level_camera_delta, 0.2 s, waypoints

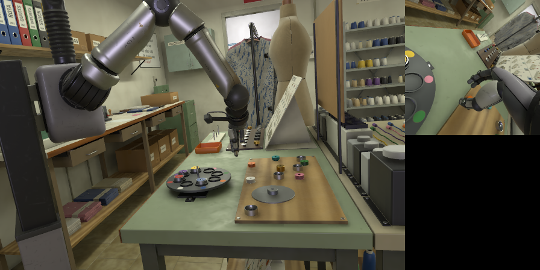R 78 241 894, -1 100 0, 8 1 100, 34, tips 12 16 105, 20 62 106, 6 62 105, -8 34 55. Base. Camera 304, -2 20 98, 99 11 0

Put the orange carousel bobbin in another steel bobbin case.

R540517513500523499501t500500500i500499500m500500500r500499500 B500500500
